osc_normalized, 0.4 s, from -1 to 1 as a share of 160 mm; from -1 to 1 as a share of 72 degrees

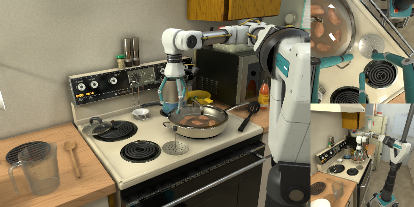R 361 -401 169, 0 -1 -100, 52 85 -1, 50, tips 0 -31 199, 27 16 199, -28 16 199. Base. Camera 201 616 601, 22 -90 -37, -97 -22 -4

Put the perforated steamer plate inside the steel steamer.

[-0.024, 0.129, -0.068, -0.001, 0.000, -0.017, 0.43, 0.000, 0.000, 0.000, 0.000, 0.000, 0.000, 0.000, 0.000, 0.000, 0.000, 0.000, 0.000]
